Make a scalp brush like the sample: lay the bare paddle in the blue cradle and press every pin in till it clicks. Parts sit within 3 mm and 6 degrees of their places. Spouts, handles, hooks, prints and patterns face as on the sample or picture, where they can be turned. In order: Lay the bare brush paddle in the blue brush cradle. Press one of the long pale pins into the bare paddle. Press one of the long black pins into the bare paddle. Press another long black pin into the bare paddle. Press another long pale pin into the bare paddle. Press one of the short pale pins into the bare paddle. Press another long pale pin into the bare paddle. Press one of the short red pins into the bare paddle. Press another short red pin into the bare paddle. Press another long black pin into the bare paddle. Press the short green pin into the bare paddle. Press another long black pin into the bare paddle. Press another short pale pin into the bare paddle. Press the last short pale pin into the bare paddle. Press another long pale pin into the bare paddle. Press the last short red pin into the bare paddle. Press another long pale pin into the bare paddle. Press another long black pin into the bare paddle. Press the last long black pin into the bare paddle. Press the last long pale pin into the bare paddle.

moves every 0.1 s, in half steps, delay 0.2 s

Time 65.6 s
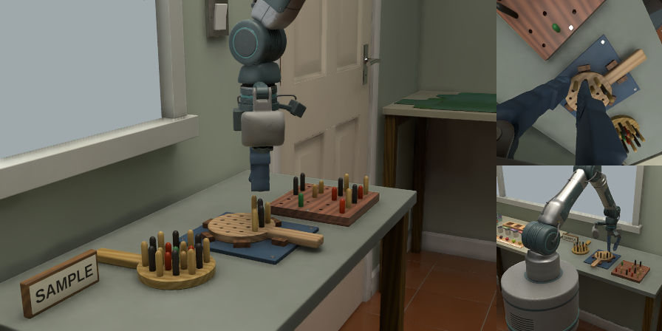C514 R511575510500600500502500400017e562437474

R614506516500512500500
R594512514500508498500
R568516509502506498500
R538512504
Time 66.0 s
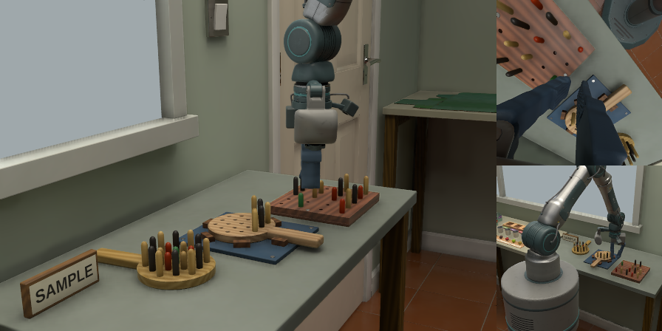C514 R533576513499600500495500400017e572431479

hold
hold
hold
R500518496
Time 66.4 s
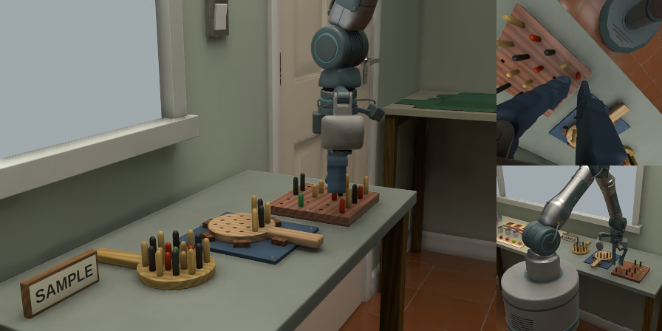C514 R540578515500600500493500400017e573431481

R500538496
R502550498
R500544500500500500500
R502528500
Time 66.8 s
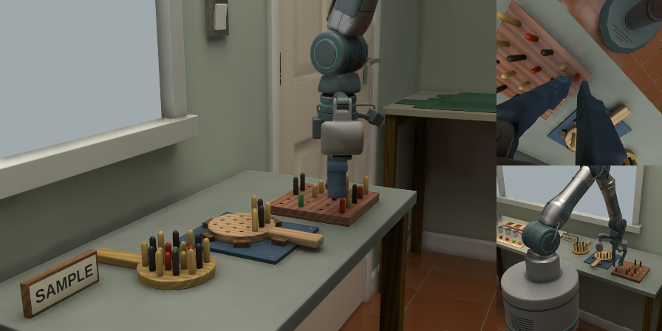C514 R540585514500600500493500400017e570436483

R502512502
hold
hold
hold
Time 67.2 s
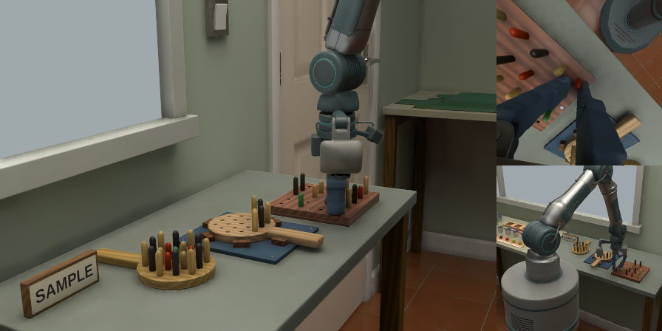C514 R540589515500600500493500400017e569439485

R500496498500500500484
hold
hold
hold
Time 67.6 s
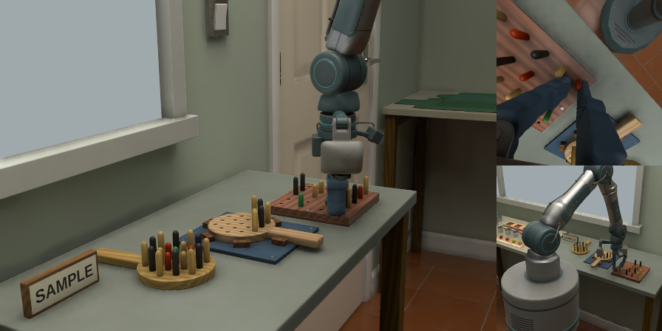C514 R540589515500600500493500400016e569439485

hold
hold
R502480496
R502450496
